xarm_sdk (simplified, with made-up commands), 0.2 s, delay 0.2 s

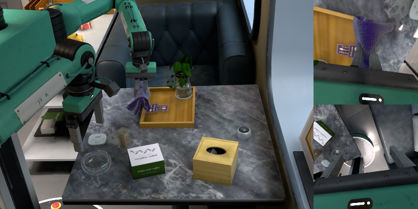R 448 -223 1091, 0 0 -100, 0 -100 0, 110. L 369 321 878, -5 -7 -100, -96 -28 7, 16. Camera 908 -956 1683, -30 79 -53, 95 31 -8
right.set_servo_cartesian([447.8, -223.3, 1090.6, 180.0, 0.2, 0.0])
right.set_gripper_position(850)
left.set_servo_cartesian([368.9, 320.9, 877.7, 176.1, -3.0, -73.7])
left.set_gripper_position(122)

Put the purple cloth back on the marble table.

right.set_servo_cartesian([447.5, -223.0, 1090.9, 179.9, 0.1, -0.1])
left.set_servo_cartesian([283.7, 379.8, 878.9, 171.9, -4.9, -71.7])
left.set_gripper_position(65)
